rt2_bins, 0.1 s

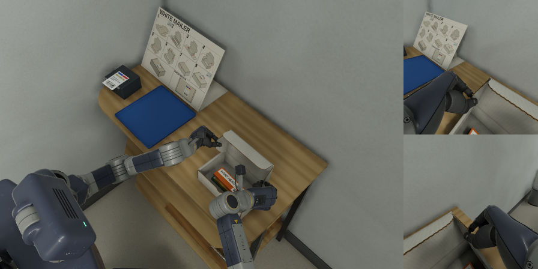R 622 -156 1001, 61 42 -67, 57 -82 0, 0, tips 17 40 124, 16 52 126, 7 45 63, -10 43 56, -22 41 51. L 627 69 1002, 60 -45 -66, -61 -79 -1, 0, tips 17 -40 124, 16 -53 126, 6 -45 63, -10 -43 56, -22 -42 51. Base. Camera 94 -414 2019, 41 43 -80, 73 -68 0

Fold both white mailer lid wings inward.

0 128 128 128 128 128 128 254 127 122 132 127 134 132 128 128 128 128 128 128 128 128 128 128 128 128 128 128 128 255 127 134 132 126 122 133 128 128 128 128 128 128 128 128 128 128 128 128
